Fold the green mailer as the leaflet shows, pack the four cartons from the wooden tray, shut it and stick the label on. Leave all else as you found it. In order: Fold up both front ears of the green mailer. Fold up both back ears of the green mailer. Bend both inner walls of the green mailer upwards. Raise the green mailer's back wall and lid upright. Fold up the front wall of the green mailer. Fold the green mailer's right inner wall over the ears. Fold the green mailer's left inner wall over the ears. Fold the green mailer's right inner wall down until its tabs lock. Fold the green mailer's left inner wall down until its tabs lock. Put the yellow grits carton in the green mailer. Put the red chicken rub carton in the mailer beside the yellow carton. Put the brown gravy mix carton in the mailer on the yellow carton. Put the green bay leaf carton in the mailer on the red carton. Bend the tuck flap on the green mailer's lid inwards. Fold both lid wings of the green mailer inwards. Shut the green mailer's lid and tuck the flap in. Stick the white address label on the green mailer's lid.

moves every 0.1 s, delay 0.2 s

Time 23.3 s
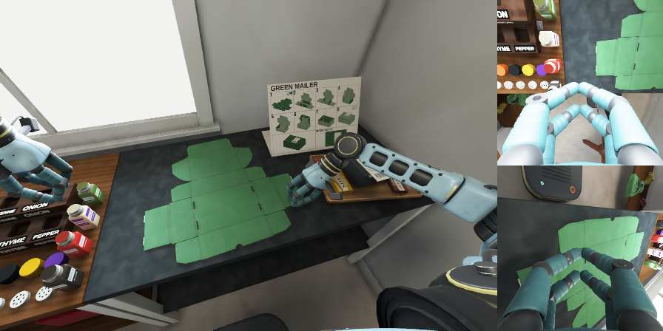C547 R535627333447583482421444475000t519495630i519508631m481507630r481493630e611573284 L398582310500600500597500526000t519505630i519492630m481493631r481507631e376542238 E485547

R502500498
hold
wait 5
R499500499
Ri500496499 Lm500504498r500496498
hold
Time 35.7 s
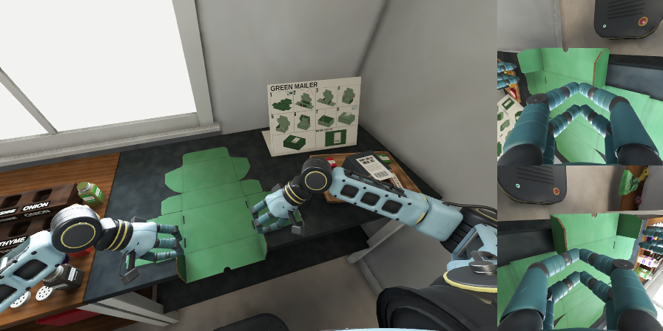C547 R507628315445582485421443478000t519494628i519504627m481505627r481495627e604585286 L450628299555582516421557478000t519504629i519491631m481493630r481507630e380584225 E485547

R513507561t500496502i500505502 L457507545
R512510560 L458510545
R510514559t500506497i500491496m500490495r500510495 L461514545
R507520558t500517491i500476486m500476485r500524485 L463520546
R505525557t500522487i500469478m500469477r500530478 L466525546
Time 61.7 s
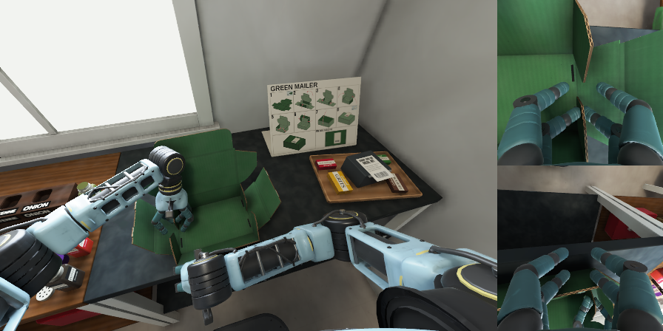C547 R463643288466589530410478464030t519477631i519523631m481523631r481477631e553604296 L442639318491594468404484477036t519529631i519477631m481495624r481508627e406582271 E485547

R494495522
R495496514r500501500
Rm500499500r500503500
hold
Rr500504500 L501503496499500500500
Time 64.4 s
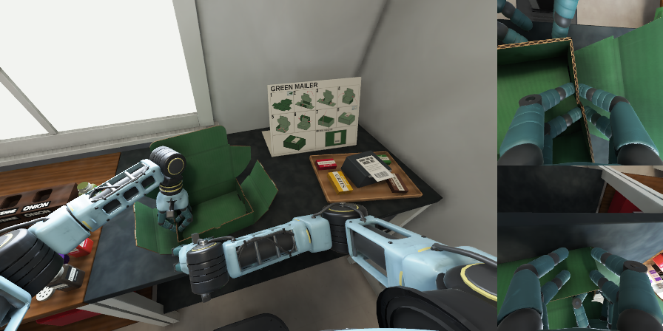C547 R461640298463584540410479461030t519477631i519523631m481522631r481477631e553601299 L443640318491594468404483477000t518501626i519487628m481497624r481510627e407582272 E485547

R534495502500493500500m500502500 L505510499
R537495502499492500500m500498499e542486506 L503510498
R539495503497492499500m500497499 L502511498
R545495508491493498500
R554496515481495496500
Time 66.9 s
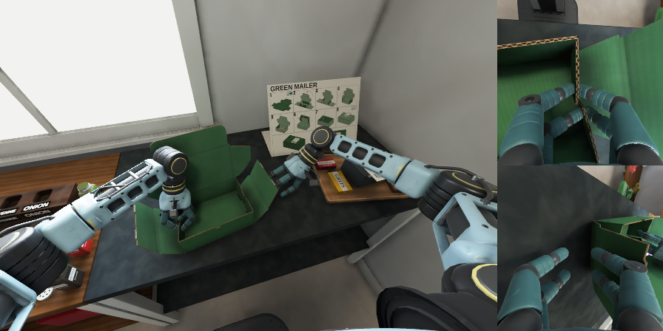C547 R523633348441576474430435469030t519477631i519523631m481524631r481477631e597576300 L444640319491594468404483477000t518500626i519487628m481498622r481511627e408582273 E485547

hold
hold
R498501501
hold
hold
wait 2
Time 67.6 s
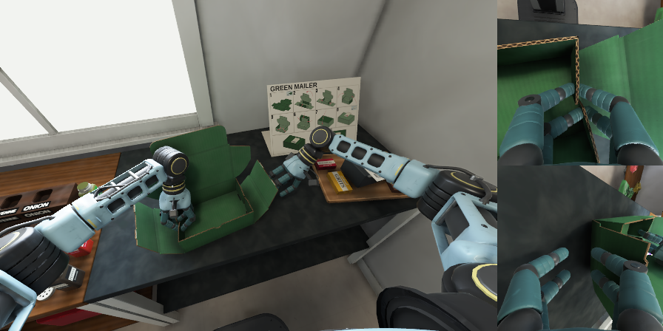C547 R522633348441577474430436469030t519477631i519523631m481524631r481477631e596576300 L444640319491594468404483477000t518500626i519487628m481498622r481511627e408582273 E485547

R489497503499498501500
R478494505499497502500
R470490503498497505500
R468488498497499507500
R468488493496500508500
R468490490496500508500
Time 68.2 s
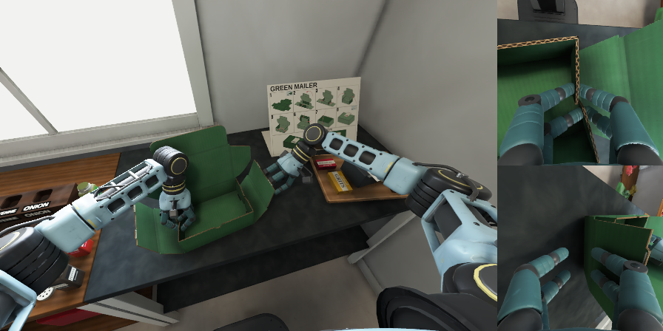C547 R516631349439574472433433468030t519477631i519523631m481524631r481477631e592577303 L444640319491594468404483477000t518500626i519487628m481498622r481511627e408582273 E485547

R466493490496500509500
R466496490496500509500
R469500491497500507500
R473503492e489505504
R479506494500500501500
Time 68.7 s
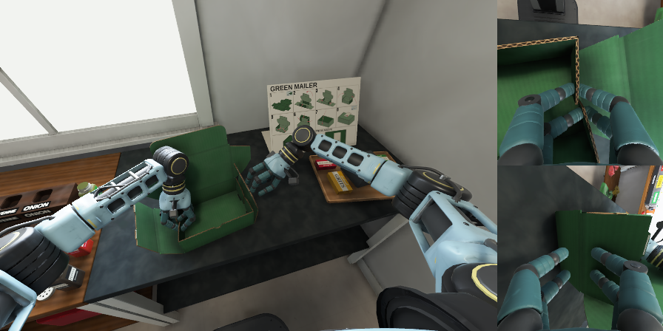C547 R503628346431565468441424472030t519477631i519523631m481522631r481477631e588581304 L444640319491594468404483477000t518500626i519487628m481498622r481511627e408582273 E485547

R484508497501500498500
R488509498502500495500
R490510500503500493500m500503501
R492509500505500490500
R493508500506500486500
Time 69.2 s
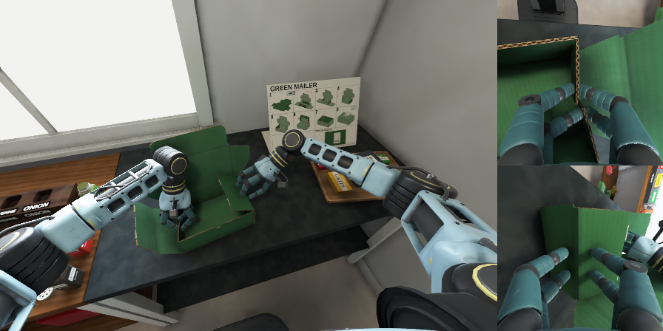C547 R496630344432566468441425472030t519477631i519523631m481522631r481477631e584582305 L444640319491594468404483477000t518500626i519487628m481498622r481511627e408582273 E485547

R493507500508500483500
R493506500509500480500
R493507500510501478500i500500501
R493508500511501477500
R494509500511501477500r500500499
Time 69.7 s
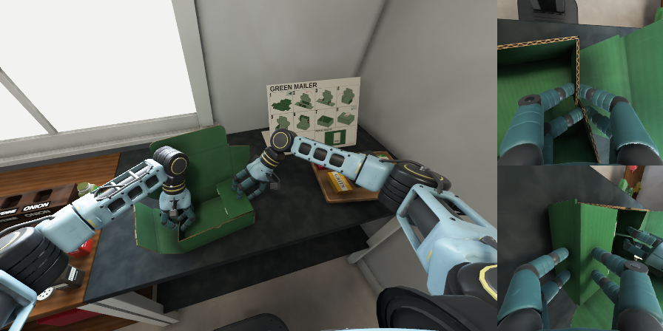C547 R494632344446580474428440465030t519477631i519523630m481524631r481477631e581580308 L444640319491594468404483477000t518500626i519487628m481498622r481511627e408582273 E485547

R494510500511500478500
R495510501510500479500m500499500
R496509501510500481500
R498509501512501484500
R499509501515502488500m500498500e492492505
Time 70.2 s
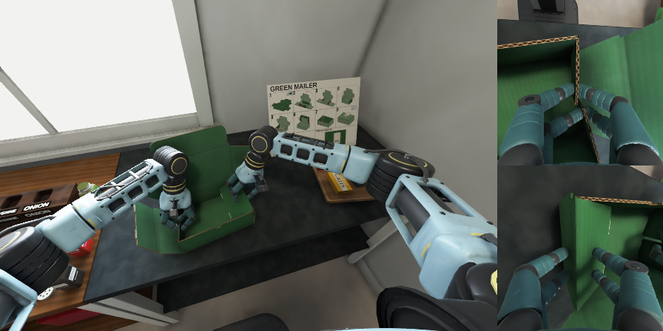C547 R492635344472595487414469459031t519477631i519524631m481525631r481477631e574575313 L444640319492594468404484477000t518500626i519487628m481499622r481511627e408582273 E485547

R501509502519502492500
R502509502522502495500i500498500
R503509502525502497500i500497500
R502509502526502499500
R502508502526502502500i500496500r500500501
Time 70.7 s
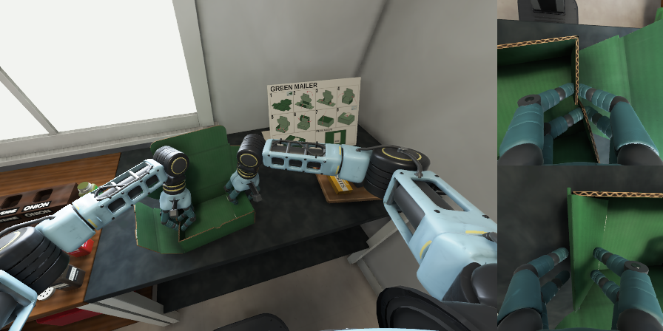C547 R492638345484598510410490457032t519477631i519525631m481523631r481477631e572573315 L444640319492594468404484477000t518500626i519487628m481499622r481511627e408582273 E485547

R502506503525502506500
R502505503524501508500i500495500
R502505503524501510500
R501505503524500510500i500495499
R501506502523500510500i500494499
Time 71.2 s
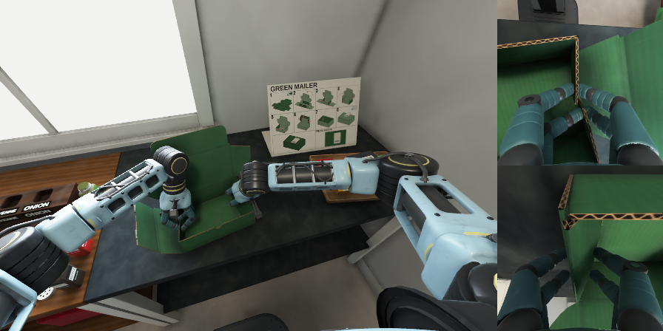C547 R493640346480588542410500457032t519477631i519525632m481523631r481477631e577575312 L444640319492594468404484477000t518500626i519487628m481499622r481511627e408582273 E485547

R502507502517500506500
R502507502511500501500
R503506502i500493499
Ri500493498
hold
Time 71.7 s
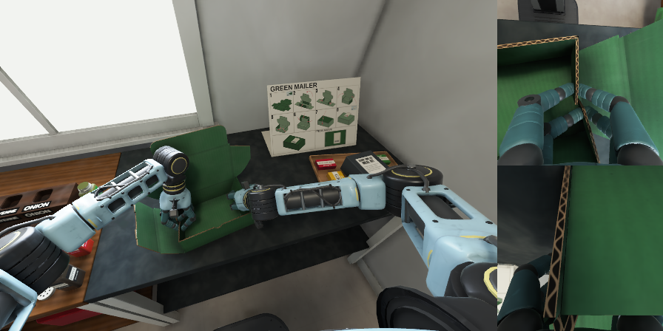C547 R492641347472574562410502457032t519477631i519525632m481523631r481477631e581580309 L444640319492594468404484477000t518500626i519487628m481499622r481511627e408582273 E485547

R502503503501500499500i500493498
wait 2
R503503502t500505500i500498500m500495500r500506500
Ri500499500
Rt500505500i500499500m500495500r500506500
R502502502t500505500i500499500m500495500r500506500
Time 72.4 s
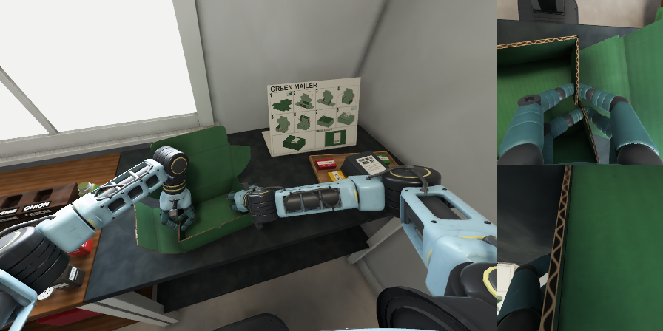C547 R492642347472573563410503457031t519478631i519524631m481522631r481478631e581580308 L444640319492594468404484477000t518500626i519487628m481499622r481511627e408582273 E485547

Rt500505500i500499500m500495500r500506500
Rt500505500i500499500m500499500r500506500
Rt500505500r500501499
Rt500501500i500497500m500496499r500504499
Rt500509496i500481495m500481492r500518492
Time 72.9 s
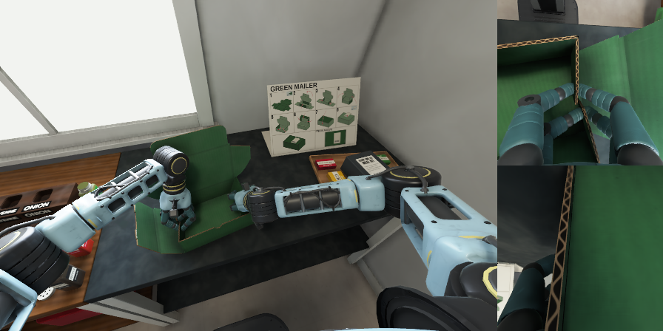C547 R493642347473573563410503457025t519486631i519528631m481518632r481486632e581580308 L444640319492594468404484477000t518500626i519487628m481499622r481511627e408582273 E485547

Rt500518491i500467487m500467483r500531483
Rt500523486i500459479m500461475r500537475
Ri500463480
Rt500520488i500466482
hold
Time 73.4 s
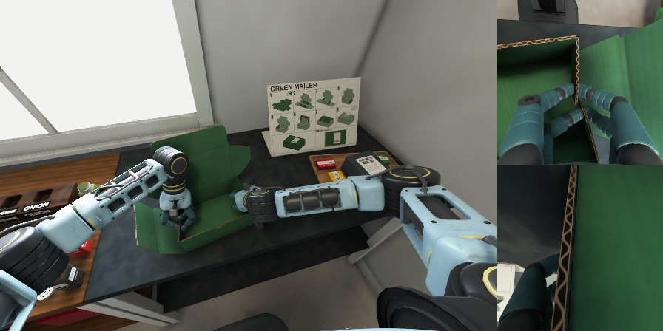C547 R493642347473573563410504457015t519490629i519521630m481514631r481489630e581580308 L444640319492594468404484477000t518500626i519487628m481499622r481511627e408582273 E485547

hold
R500503500
R500506500
R500509500
R500512500500500500500
R500512500502500497500
R500512500503499494500
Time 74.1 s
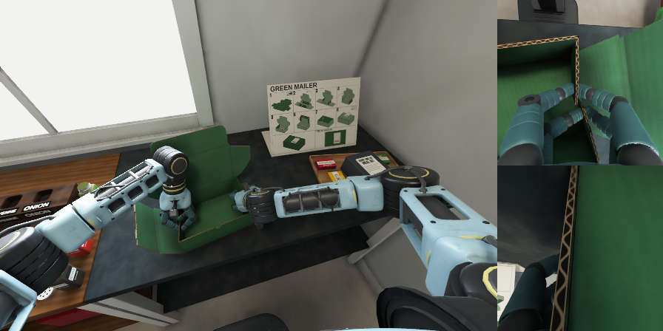C547 R493642347474573563409504458014t519491629i519520630m481514630r481490630e580581309 L444640319492594468404484477000t518500626i519487628m481499622r481511627e408582273 E485547

R500512500505499492500
R499511499506499490500
R499511499506499489500m500466478
R499511499506500489500
hold
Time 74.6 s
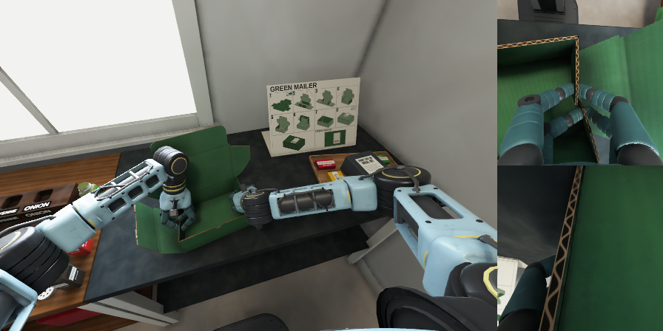C546 R493643348480573566410513458010t518492628i519518630m481511630r481490630e577581310 L444640320492594468404484477000t518500626i519487628m481499622r481511627e408582274 E485547

hold
hold
hold
R500510500499499498500
hold
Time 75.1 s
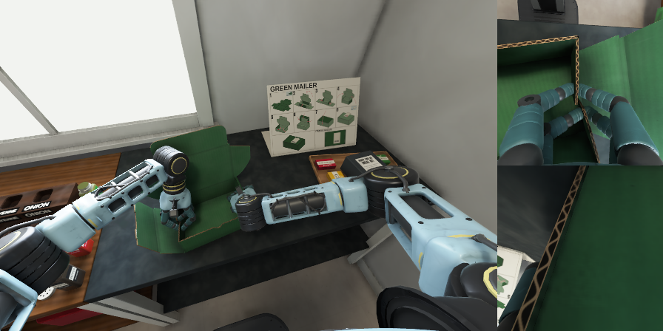C547 R493643348486570570411523460009t518493627i519517629m481509629r481488630e573583311 L444640320492594468404484477000t518500626i519487628m481499622r481511627e408582273 E485547

hold
R500505500498499500500t500513493i500476488m500475484r500531481
R501501500497499502500t500511495i500480491m500479488r500527485e505495501
R501500500496499506500t500509496i500483493m500482490r500524488
R501499500495499509500t500507497i500486495m500484492r500522490
R501499500494499512500t500507497i500487495m500485492r500520491
R501499500494499513500t500506498i500488496m500485493r500518492
R501499500495499510500i500490496m500485493r500516493
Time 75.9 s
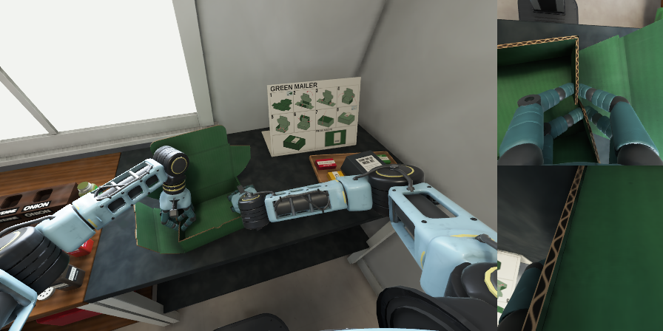C547 R493643347482572568410517459010t518492628i519518629m481510630r481488630e576581310 L444640319492594468404484477000t518500626i519487628m481499622r481511627e408582273 E485547

Ri500491497m500485493r500515494
Ri500493498r500514495
R500500500t500506497i500495498m500486494r500511496
Rt500505498i500496499m500488495r500509497
Rt500506498i500495498m500486494r500511496
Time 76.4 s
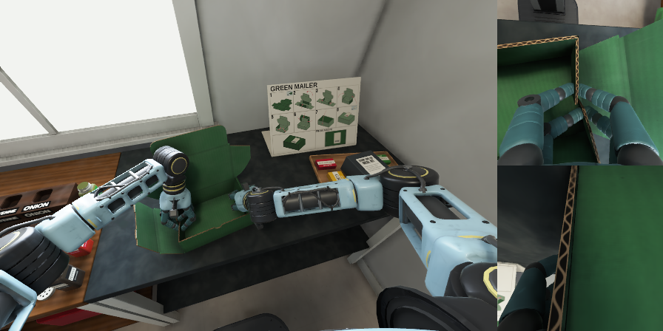C547 R493642347475573563409504458011t518490629i519517629m481513630r481489630e580580308 L444640319492594468404484477000t518500626i519487628m481499622r481511627e408582273 E485547

Rt500512494i500484494m500476487r500521490
Rt500520488i500472485m500466477r500532480
Rt500515492i500480491m500472483r500525486
Rt500513494i500484493m500474485r500522488
hold
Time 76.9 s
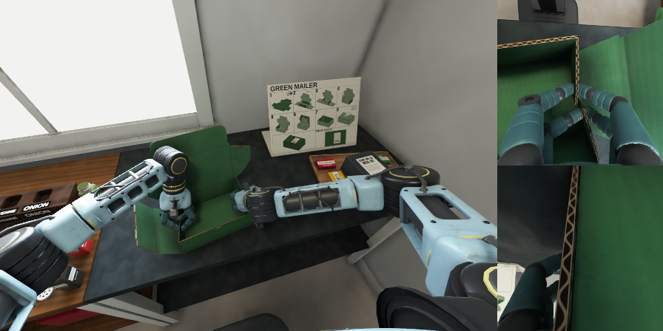C547 R493642347474573563409504458008t518491628i519515629m481512630r481490630e580580308 L444640319492594468404484477000t518500626i519487628m481499622r481511627e408582273 E485547

hold
R499503499t500514492i500483491m500472483r500523486
R499506499t501517491i500479489m500469480r500527484
R499509499t501515491i500481490m500471481r500525485
R499511499t500516491i500480490m500469480r500526484
R499511499502499498500t500518489i500477488m500467477r500529481
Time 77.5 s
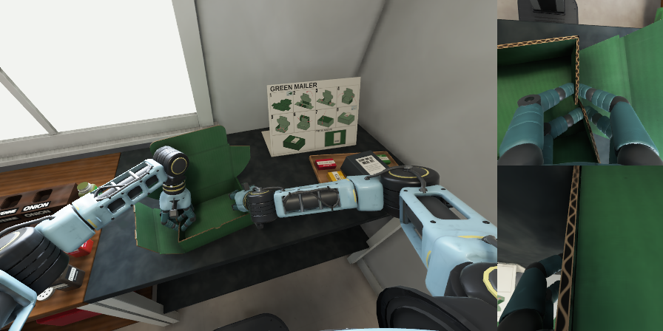C547 R493643347474573563409504458007t518492628i519514629m481511630r481491630e580581308 L444640319492594468404484477000t518500626i519487628m481499622r481511627e408582273 E485547

R499511499504499494500t500518490i500474485m500467478r500533477
R498511499505499491500
R498511499506499490500
R498511499507500490500
R498511499507500490500
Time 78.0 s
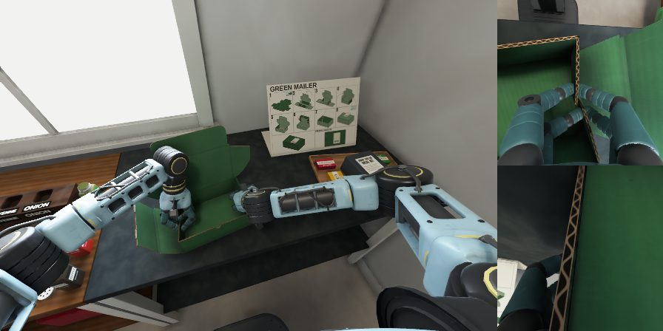C547 R493643348479573565410512458004t518493627i519514628m481510629r481491630e578581310 L444640320491594468404484477000t518500626i519487628m481499622r481511627e408582273 E485547

R498510499505500492500
hold
hold
hold
hold
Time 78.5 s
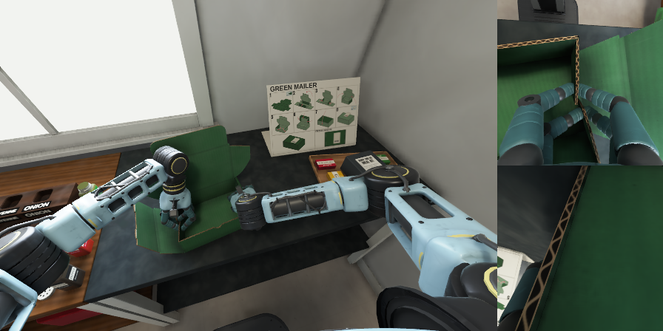C547 R493643348487571569411523460003t518493627i519513628m481507629r481489630e573582311 L444640320492594468404484477000t518500626i519487628m481499622r481511627e408582273 E485547

R500505499499499500500t500513494i500481491m500477485r500530482
R500501499498498502500t500510495i500485493m500481488r500526485
R500500499496498506500t500508497i500488495m500484491r500523488
R500499499495499510500t501506497i500490496m500486492r500521490
R500499499494499512500t501506498i500492497m500487493r500519491
R500498500494499513500t500506497i500493497r500517492
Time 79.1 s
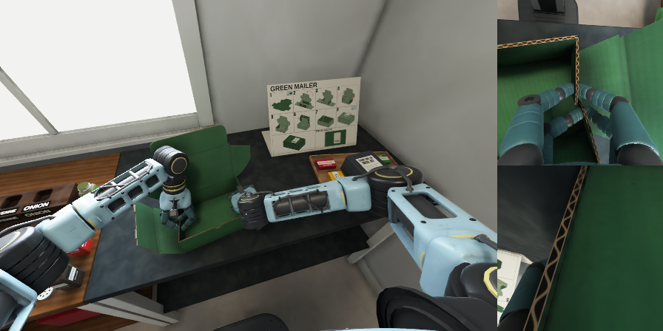C547 R493643347484572568411519459005t518493628i519514628m481509629r481489630e574582310 L444640319492594468404484477000t518500626i519487628m481499622r481511627e408582273 E485547

R500499500496499510500t500506498i500494498m500487494r500516493
Rt500506497i500495498r500514494
Rt500503499i500501500m500491496r500508497
Ri500499500m500489495r500509497
Rt500505498i500498499m500488494r500510496
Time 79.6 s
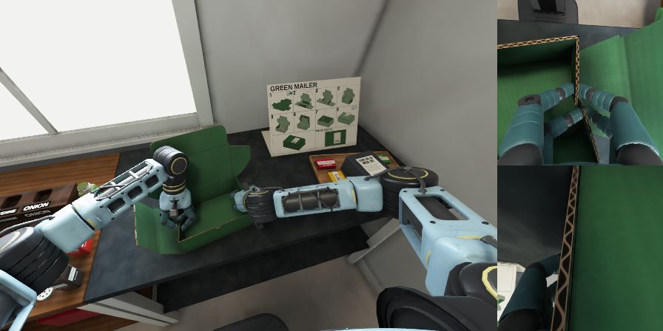C547 R493642347475574563409505458007t518491629i519514628m481511630r481490630e580581308 L444640319492594468404484477000t518500626i519487628m481499622r481511627e408582273 E485547

Rt500506497i500495498m500486493r500512495
Rt500512494i500486494m500477487r500521489
Rt500520488i500475486m500467477r500532479
Rm500467477
R499499499i500478487
hold
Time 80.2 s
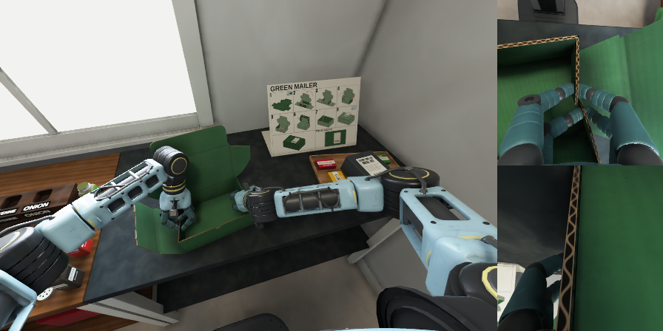C547 R493642347474573563409504458004t518492628i519512627m481510630r481491630e580581308 L444640319492594468404484477000t518500626i519487628m481499622r481511627e408582273 E485547

Rm500467476
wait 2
R499502499e501498501
R499504499
R500507499
R500509500
R500512500
R501514500t500518490i500477486m500469478r500532477
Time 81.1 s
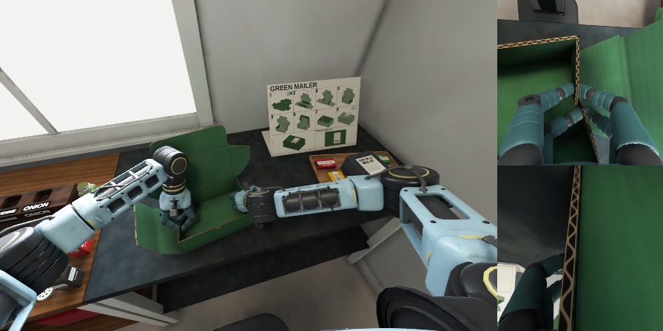C547 R493643347474573563409504458003t518492628i519511627m481510629r481491630e580580308 L444640319492594468404484477000t518500626i519487628m481499622r481511627e408582273 E485547

hold
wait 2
Rt501516492i500480489m500472482r500529481
R500514500t501512494i500486493m500477486r500524485
Rt501509496i500490496m500481490r500520489
Rt500507497i500493497m500483492r500518491
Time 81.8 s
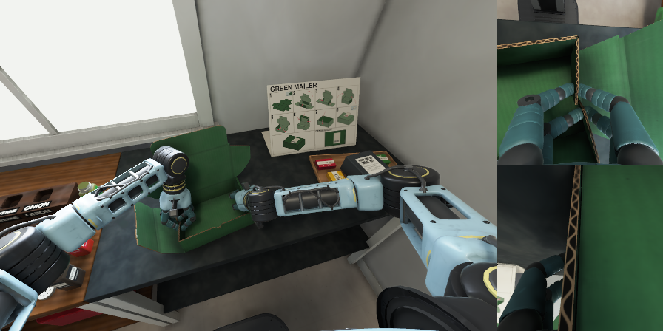C546 R493643348474574562409504458004t518492628i519512627m481510629r481491630e580580309 L444640320492594468404484477000t518500626i519487628m481499622r481511627e408582274 E485547

R500515500t500506498i500495498m500486493r500516492
Rt500505498i500497499m500487494r500514493
Rt501504499i500498499m500488495r500513494
Rm500489496r500512495
Ri500499500m500490496
Rt500504499r500512495
Rm500491496r500511495
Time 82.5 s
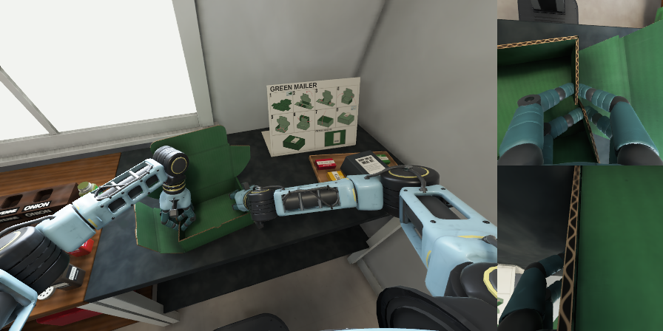C546 R493643348474574562410504458006t519491629i519512627m481510630r481490630e580580309 L444640320492594468404484477000t518500626i519487628m481499622r481511627e408582274 E485547

Ri500499500
hold
R501514501
Rt500510496i500490496m500482491r500520490 L500510498t500493496i500509497m500503499r500491497
R501512501t500517490i500478488m500471482r500531480 L500509498t501500500i500501500m500501500r500500499
R500511501t500519489i500476486m500469479r500533478 L500507498t500502500i500498500m500498500r500502500
R500510501m500469479 L500505499t500504500i500496500m500496501r500503500
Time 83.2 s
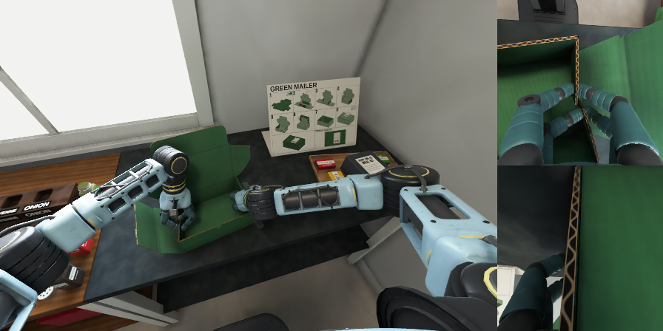C546 R493643348474575561410504457004t518491629i519512628m481510629r481491630e580580309 L444640320492594468404484477000t518500626i519486628m481499622r481512628e408582274 E485547

R500509501 L500500500t500514502i500491501m500488504r500508501
R500508501 L500497500t500520504i500488502m500482506r500512502
R500507500 L500488500504497500500t500515504i500493502m500486506r500508502
L500475501510493499500i500499502m500490505r500502502
L500463501516489499500t500503501m500495503
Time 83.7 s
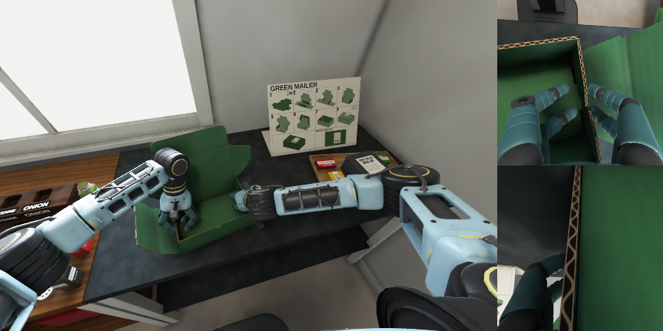C547 R493643347475575561410504458003t518492628i519511627m481510629r481491629e580580309 L444641319491594468404483477025t519518629i519476629m481485627r481522629e408582273 E485547

L500456501519486499500t500502501m500496502r500499501
L496451499519487496500
L490444495519490491500e464484474
L480442490517494486500e457481464
L471445483516497484500e455482454
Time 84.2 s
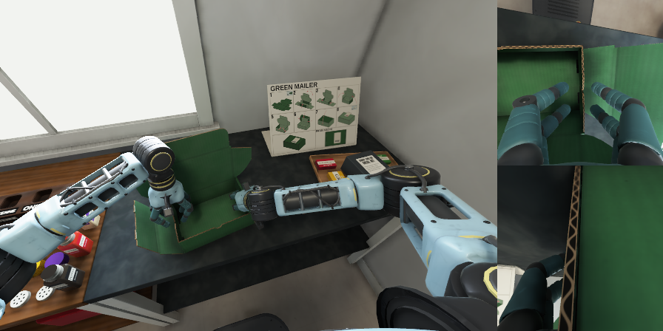C547 R493643347475575561410504458003t518492628i519511627m481510629r481491629e580580308 L444625319497599489409493460030t519523631i519477631m481478631r481523631e399579267 E485547

L461457476513499483500
L450473469510500484500
L444490465507500486500
L442506465505500489500
L443518466504500491500
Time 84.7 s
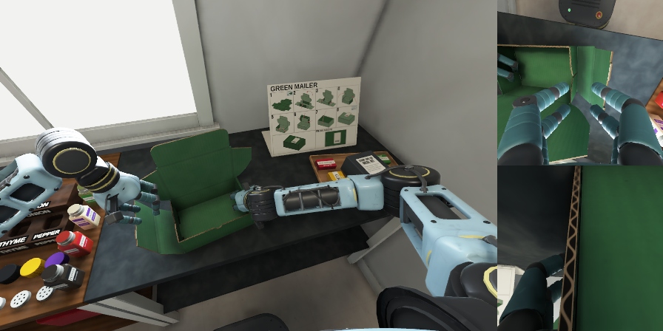C547 R494643347475575561410504458003t518492628i519511627m481510629r481491629e580580308 L431607311518598509412521458030t519523631i519477631m481477631r481523631e382573248 E485547

L445526468503500492500
L455531474503500493500
L470535484503500493500
L485538492504500493500
R501507501 L493539497504500492500
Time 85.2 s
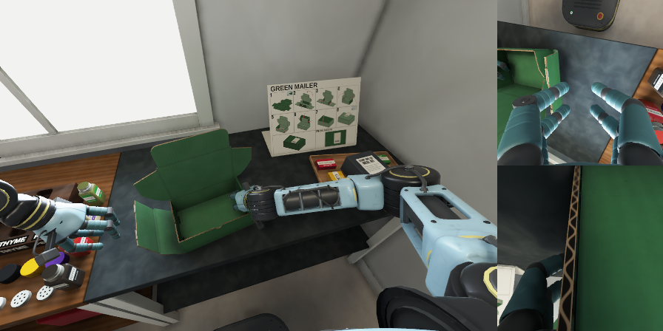C547 R494643347475575561410504457003t518492628i519511627m481510629r481491629e581580309 L410615299531594515415535459030t519523631i519477631m481477631r481523631e373563219 E485547

L500537500504500492500
L506533503505500491500
L512528505505500490500
L515525506505500490500
L514520506504499491500
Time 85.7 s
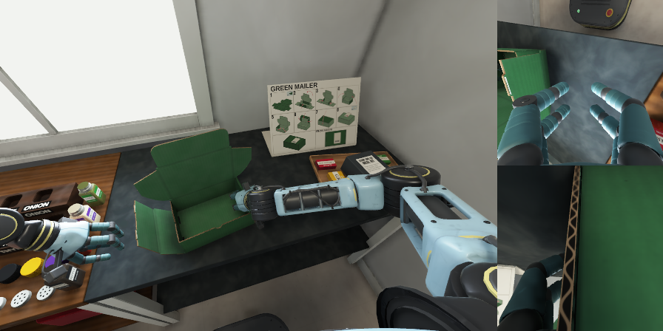C547 R494643347474575561410504457003t518492628i519511627m481510629r481491629e581580309 L409630299542588520420547462030t519523631i519477631m481477631r481523631e374562215 E485547

hold
L505506502
L502502501501500499500
hold
hold
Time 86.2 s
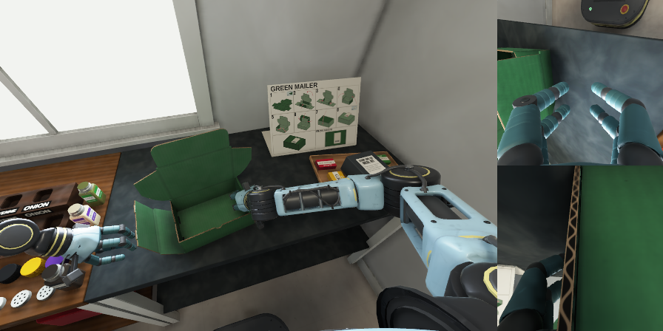C547 R494643347474575561410504457003t518492628i519511627m481510629r481491629e581580309 L413636300550583524425556464030t519523631i519477631m481477631r481523631e374566216 E485547

hold
L510496505501500497500
L520493509503500494500
L528490513504500492500
L530488515504500491500
L531487516504500491500
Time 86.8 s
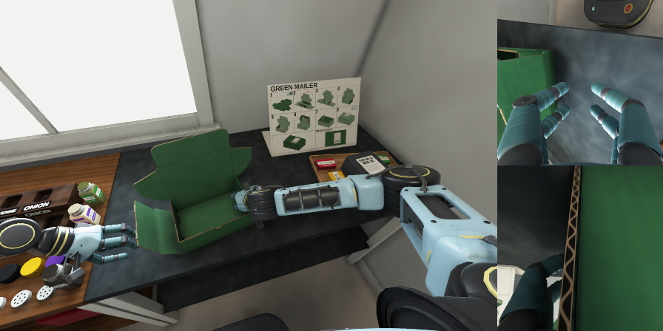C547 R494643347474575561410504457003t518492628i519511627m481510629r481491629e581580309 L415635302552581525427558465030t519523631i519477631m481477631r481523631e374567216 E485547

L530486517504500491500e502509511
L529487518505500491500
L529488519505500491500
L530491519504500491500
L530494520504500491500
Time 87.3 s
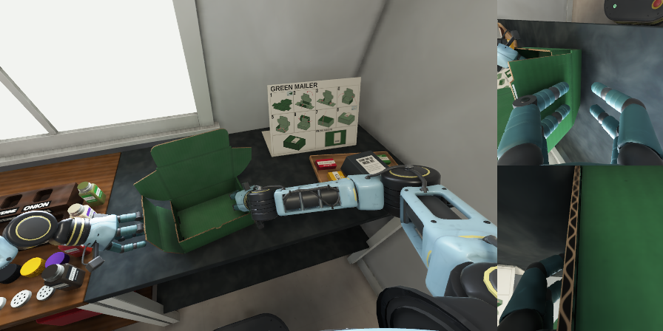C547 R494643347474575561410504457003t518492628i519511627m481510629r481491629e581580309 L427630308562573530434569469030t519523631i519477631m481477631r481523631e375571220 E485547

L529499519504500493500
L526502517503500495500
L520505514501500498500i500499500
L515507511500500501500
L510509509498500504500i500498501m500499500
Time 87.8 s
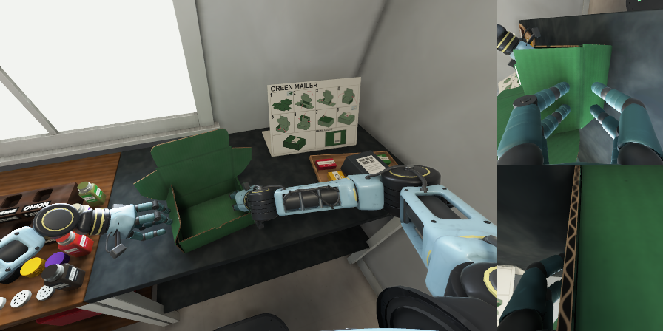C547 R494643347474575561410504457003t518492628i519511627m481510629r481491629e581580309 L439628316569564533442577473029t519523631i519478631m481478631r481523631e378578226 E485547

L508510507497500506500
L506509506495500510500
L505508505494499513500
L504507504492499516500
L504506505491499519500
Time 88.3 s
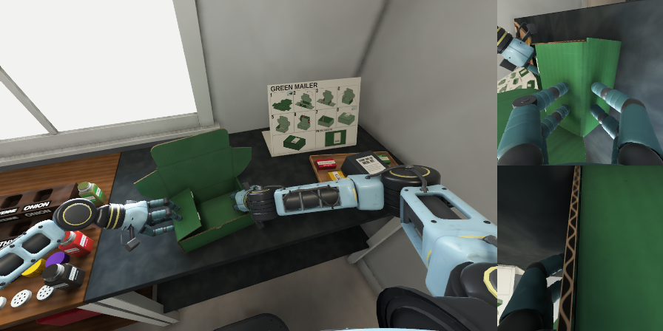C547 R494643348475575561410504457003t518492628i519511627m481510629r481491629e581580309 L443631319567568532439574471030t519523631i519477631m481477631r481523631e380581232 E485547

L504507505490500521500
L505508505489500523500
L505508505489500524500
L504508505489499524500i500501500
L503507504491499522500m500501501
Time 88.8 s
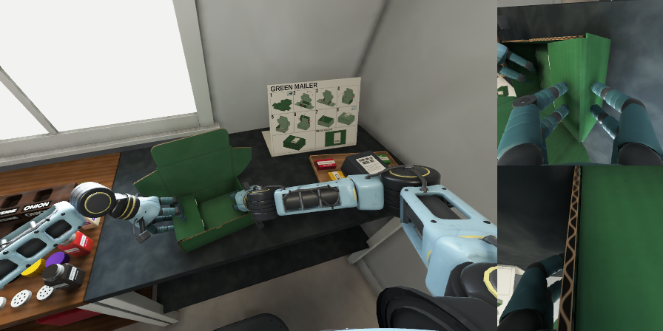C547 R494643348474575561410504457003t518492628i519511627m481510629r481491629e581580309 L444633320548585522423553464031t519523631i519476631m481476631r481523631e382581241 E485547

L502507503492499520500
L501507502495499519500
L500507501499499519500
L499507500505498519500i500502500
L498507500511498520500e504498507
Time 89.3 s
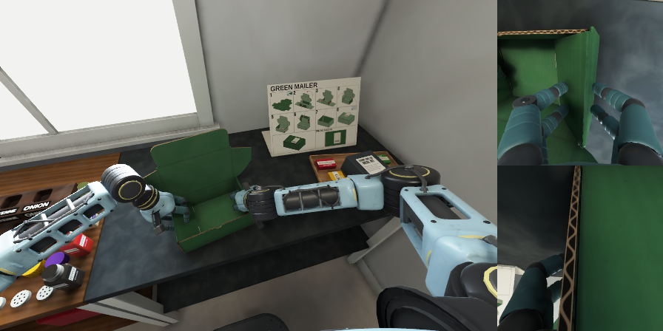C547 R494643347474575561410504457003t518492628i519511627m481510629r481491629e581580309 L444636322521597512413524458031t519523631i519476631m481476632r481523631e388581253 E485547

L499507500514498520500i500502499m500501499
L499507500516498520500
L499506499518498518500
L499506499520499516500
L499505499521499514500i500502500
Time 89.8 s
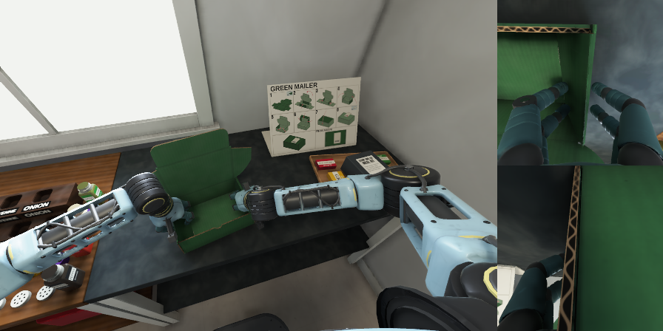C547 R494643347474575561410504457003t518492628i519511627m481510629r481491629e580580308 L443639322494597524410505457030t519523631i519476631m481477631r481523631e391581257 E485547

L499505499522500512500
L498505499523500512500
L498506499522500511500
L498507499516500510500i500504500
L498508499508500508500i500505500
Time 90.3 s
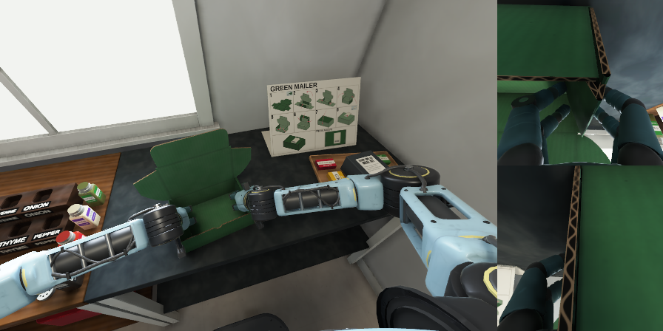C547 R493643347474575561410504457003t518492628i519511627m481510629r481491629e580580309 L442640322476583550410500457032t519523631i519475631m481478631r481523631e391585255 E485547

Li500506499
Li500507499
hold
Li500508499
L497503500
